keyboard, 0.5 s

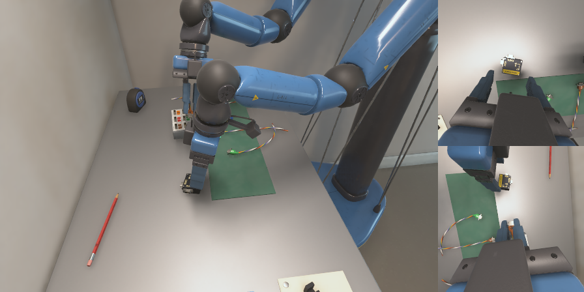R -82 358 577, -11 90 -41, -97 -18 -14, 13. L -55 432 434, -21 98 3, 15 0 99, 72. Camera 491, -2 64 77, 100 3 0

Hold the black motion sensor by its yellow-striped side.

R> x13 L> f37 w1 x40
